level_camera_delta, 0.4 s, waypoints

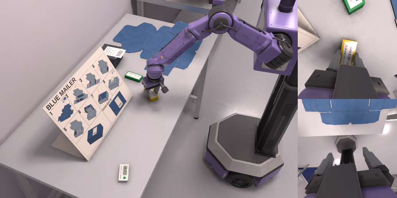R 342 802 1371, 0 100 0, 26 0 97, 94. L 7 1039 1056, -9 98 19, 90 0 43, 41. Base. Camera 1060, 0 72 70, 100 0 0

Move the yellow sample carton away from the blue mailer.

R475523542501510502464 L500489502500500500515 B500500500
